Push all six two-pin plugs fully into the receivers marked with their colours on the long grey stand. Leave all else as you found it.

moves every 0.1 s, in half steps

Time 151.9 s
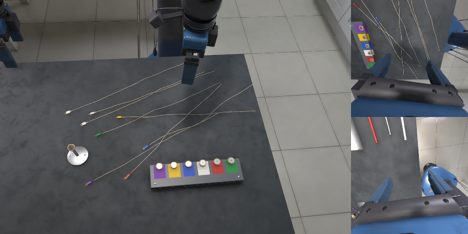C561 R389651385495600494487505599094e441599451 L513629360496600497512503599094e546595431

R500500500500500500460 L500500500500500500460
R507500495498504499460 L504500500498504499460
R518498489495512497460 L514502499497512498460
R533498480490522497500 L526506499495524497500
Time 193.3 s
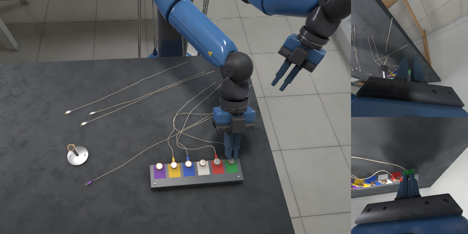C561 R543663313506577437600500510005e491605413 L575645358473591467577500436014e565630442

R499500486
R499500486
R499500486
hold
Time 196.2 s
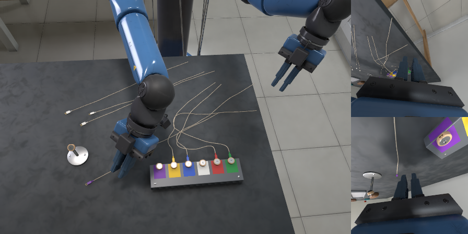C561 R467660300459577451577500436014e469608405 L575645357473591468577500436014e565630442

R416516486500526500500
R437510489499520502500
R456508493500514500500
R473504494500508500500
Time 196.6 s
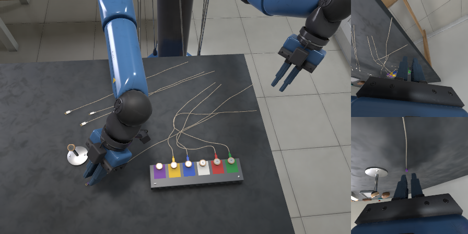C561 R453663297452577458565500424014e465603398 L575645357473591468577500436014e565630442

R485502498
R494500499500502500500
hold
hold
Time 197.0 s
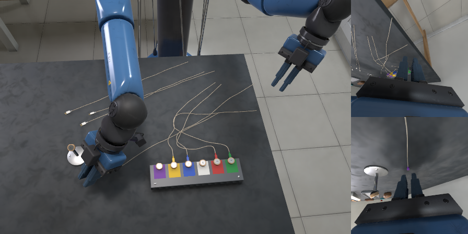C561 R450664296451577459564500423014e464601397 L575645357473591468577500436014e565630442

hold
hold
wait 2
R497508498500502500500
R495518497502504501500
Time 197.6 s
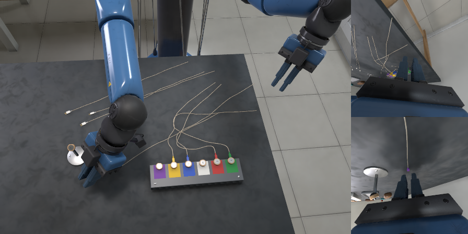C561 R450665296450577460563500422014e464600396 L575645357473591468577500436014e565630442

R495518497
R497516498500502500500
R500512500
R500506500
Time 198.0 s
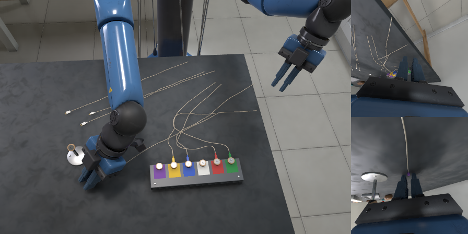C561 R449669295449577461562500421014e465596392 L575645357473591468577500436014e565630442

R500502500
R500500500
hold
R500500500500500500486
hold
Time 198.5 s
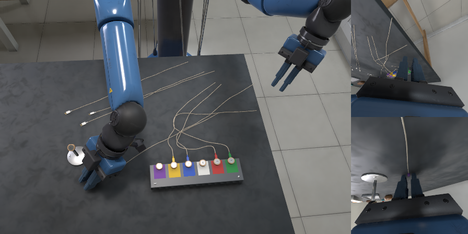C561 R449669295449577461562500421014e465595392 L575645357473591468577500436014e565630442

hold
hold
hold
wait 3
R503486502
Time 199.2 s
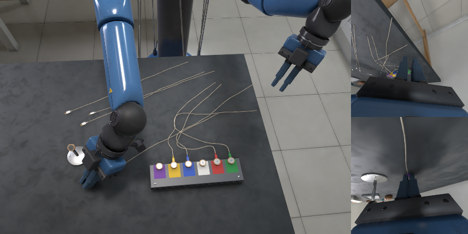C561 R449669295449577461562500421005e465595392 L575645357473591468577500436014e565630442

R509472505500496500500
R523464511500486500500
R540460519500476500500
R557462526500464500500
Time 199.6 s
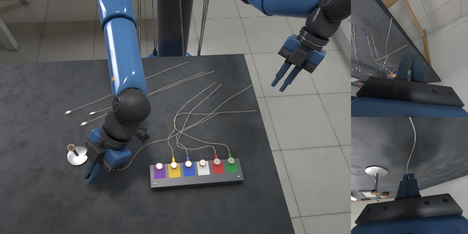C561 R455661298454577456570500428005e465606401 L575645357473591468577501436014e565630442

R567466528499456502500
R572476531499452502500
R574486532500452500500
R575496530500452500500
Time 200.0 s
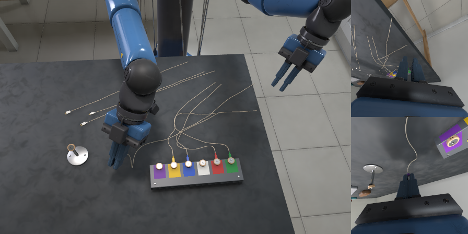C561 R471656305472577442590500457005e465617415 L575645357473591468577501436014e565630442

R573504529500452500500
R575510530500452500500
R572514531500452500500
R565518524501458498500
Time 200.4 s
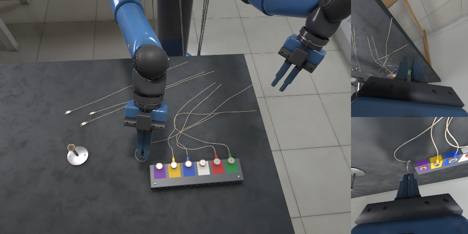C561 R487658311495577436600501493005e465622424 L575645357473591468577501436014e565630442

R550520513499468497500
R531520499500480500500
R513518489500492500500
R505514487
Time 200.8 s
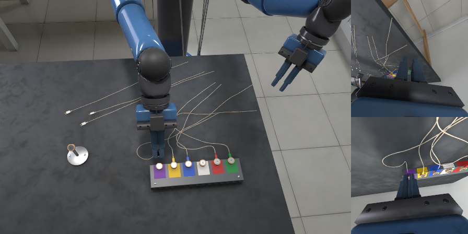C561 R495662312506577436600500509005e465622425 L575645357473591468577500436014e565630442

R501508491
R499502497500500500500
hold
hold
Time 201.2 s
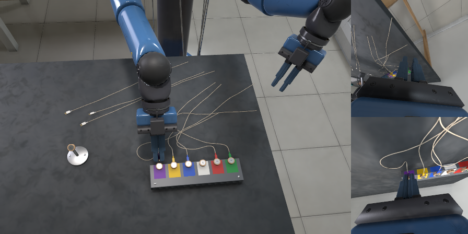C561 R495663311506576436600500509005e465622424 L575645357473591468577500436014e565630442

R500500500
hold
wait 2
R499498497
R501498494
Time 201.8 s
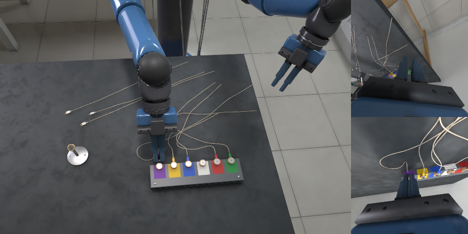C561 R495663310506576436600500509005e465621423 L575645357473591468577500436014e565630442

R501500494
R500500496
R499498495
R500500493
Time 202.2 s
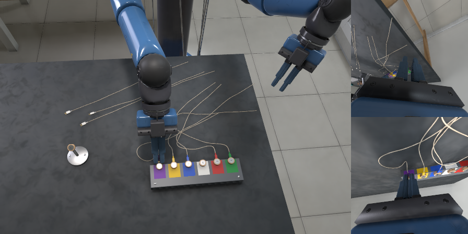C561 R495663309506577436600500509005e465621422 L575645357473591468577500436014e565630442

R501500491
R502500489
R501500487
R500500484
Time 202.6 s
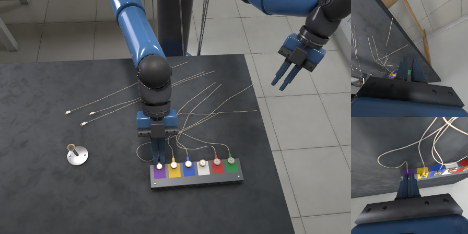C561 R495663309506577437600500509005e466620421 L575645358473591467577500436014e565630442

R501500482
R500500484
R501500487
hold
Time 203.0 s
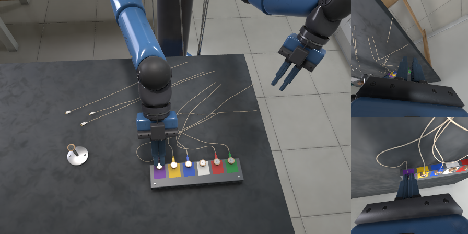C561 R495663308506578437600500509005e466619420 L575645358473591467577500436014e565630442

hold
R500500493
R499498497496500500510
R500498500498500499509
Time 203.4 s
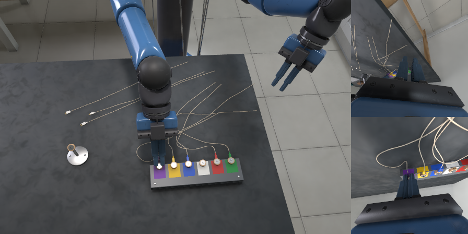C561 R495663308506577437600500509005e466620421 L575645357473591468577500436014e565630442

hold
hold
R501498498
R500500500
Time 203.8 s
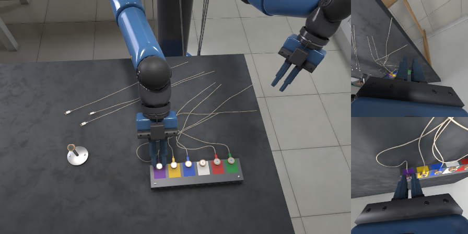C561 R495663308506577436600500509014e466620421 L575645357473591468577500436014e565630442

R499498502
R497488510
R493478519499502502500
R476480533500516500500
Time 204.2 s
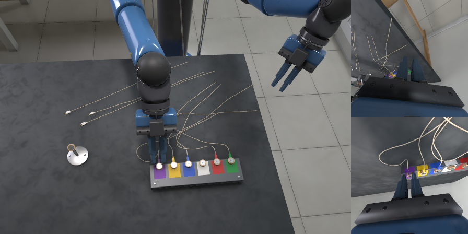C561 R494660310505577436600500509014e465621423 L575645357473591468577501436014e565630442

R454488543500532500500
R436498551500544500500
R427506555500552500500
R422508554500554500500
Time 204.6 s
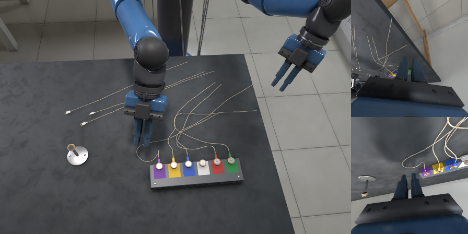C561 R481659320486577437597500478014e463625432 L575645357473591468577501436014e565630442

R422508554500554500500
R421510556502556501500
R423510557502556501500
R423508557499556502500
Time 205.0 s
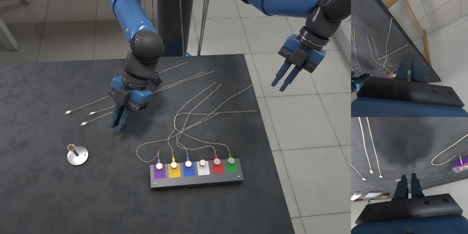C561 R464661333462577449580499440014e460628437 L575645357473591468577501436014e565630442

R424508555499554502500
R432508549502548501500
R445508542502542501500
R458506533502532501500
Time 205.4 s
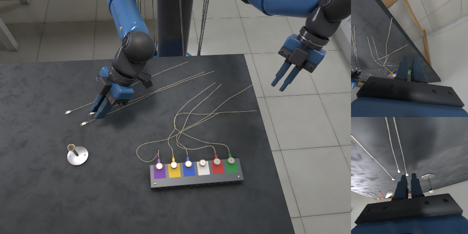C561 R449663343446577466553500415014e458628439 L575645357473591468577500436014e565630442

R470502524502522501500
R482500515500514500500
R491500508500508500500
hold
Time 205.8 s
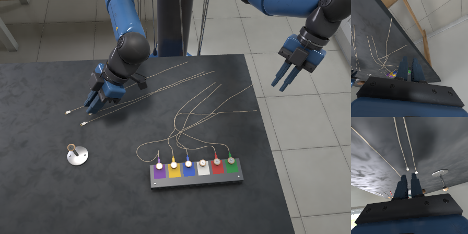C561 R445664347442577473542500409014e458629440 L575645357473591468577500436014e565630442

hold
R500500500
hold
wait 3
R497510498500498500500
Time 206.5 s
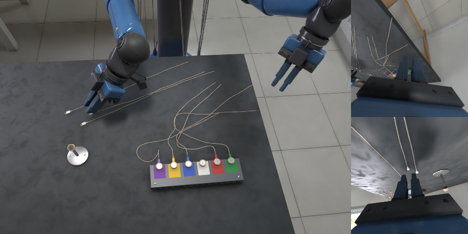C561 R445664347442577473542500409014e458628440 L575645357473591468577500436014e565630442

R492518498
R492520498500498500500
R497518498
R498512499
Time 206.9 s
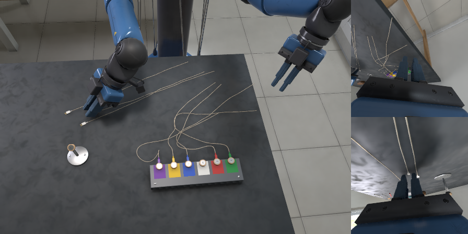C561 R443668347442577472543500410014e457629440 L575645357473591468577500436014e565630442

R500508500
hold
hold
R500500500498498499486
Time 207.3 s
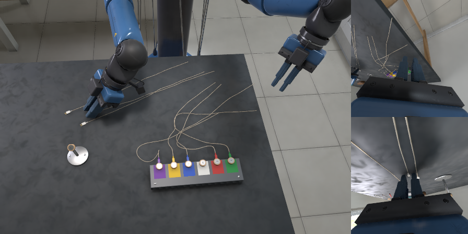C561 R443669347442577472544500410014e457629440 L575645357473591468577500436014e565630442

hold
R500500500500500500500
hold
hold
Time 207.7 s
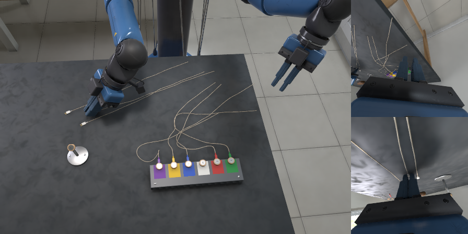C561 R443669347442577472544500410005e457629440 L575645357473591468577500436014e565630442

hold
hold
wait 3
R503484502
R512470500500496500500
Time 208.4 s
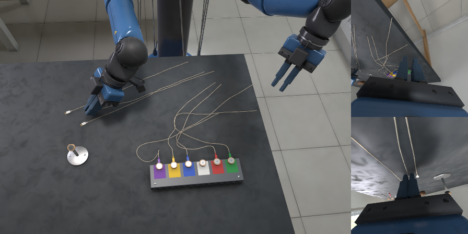C561 R444667347443577471544500410005e457629441 L575645357473591468577500436014e565630442

R534460490500486500500
R559454479500476500500
R581448468500466500500
R597450461500458500500
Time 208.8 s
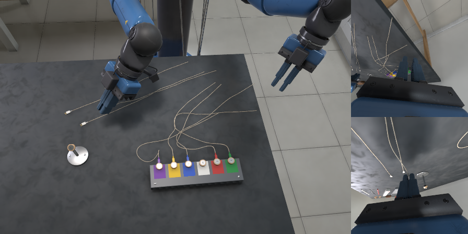C561 R459656341450577460563500422005e460628439 L575645357473591468577500436014e565630442

R607460456500452500500
R612472454500448500500
R614486455500448500500
R616498456500448500500
